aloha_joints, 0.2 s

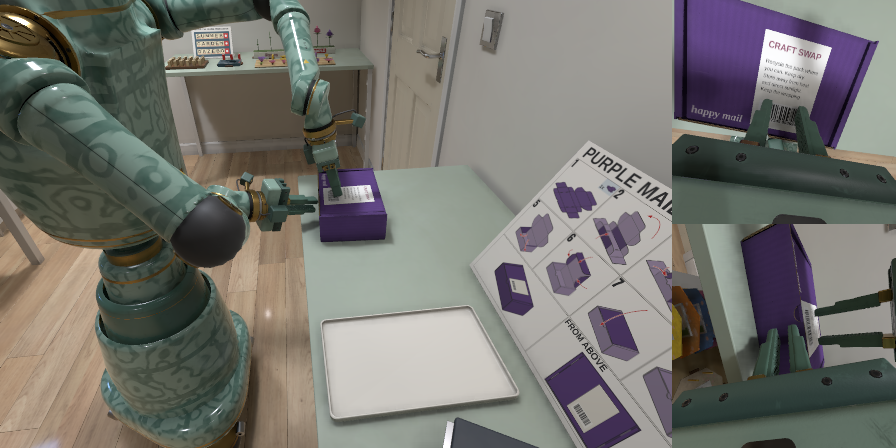R joints 63 26 -118 113 -10 -91 50, 437 -16 49, 88 38 -28, 29 4 96, 12. L joints 108 1 -125 89 104 -64 106, 498 -14 92, 24 0 -97, -2 -100 0, 30. Torso joints 310. Base. Camera 432 -745 505, 7 81 -58, 100 -9 -1
[1.893, 0.014, -2.177, 1.549, 1.819, -1.126, 1.854, 0.27, 1.099, 0.448, -2.051, 1.967, -0.173, -1.595, 0.867, 0.11, 0.310, 0.000, 0.000, 0.000]

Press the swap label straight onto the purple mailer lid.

[1.840, 0.003, -2.133, 1.350, 1.907, -1.171, 1.671, 0.27, 1.098, 0.448, -2.052, 1.964, -0.175, -1.592, 0.868, 0.11, 0.310, 0.000, 0.000, 0.000]
